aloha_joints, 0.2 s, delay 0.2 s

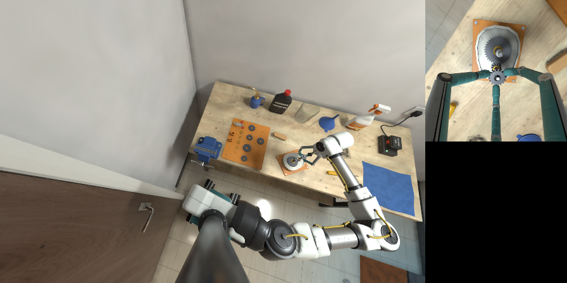R joints 70 64 -77 109 81 -86 23, 536 -357 111, 1 4 -100, 93 36 3, 29, tips 0 -20 199, 21 11 200, -17 10 199. Torso joints 497. Base. Camera 26 15 1096, 32 17 -93, 46 -89 -1
[1.220, 1.125, -1.348, 1.903, 1.408, -1.496, 0.400, 0.17, 0.000, -0.020, 0.199, 0.021, 0.011, 0.200, -0.017, 0.010, 0.199, 0.497, 0.000, 0.000, 0.000]

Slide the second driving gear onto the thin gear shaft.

[1.182, 1.111, -1.410, 1.875, 1.359, -1.409, 0.398, 0.08, 0.001, -0.008, 0.195, 0.002, 0.000, 0.193, -0.004, 0.003, 0.194, 0.497, 0.000, 0.000, 0.000]
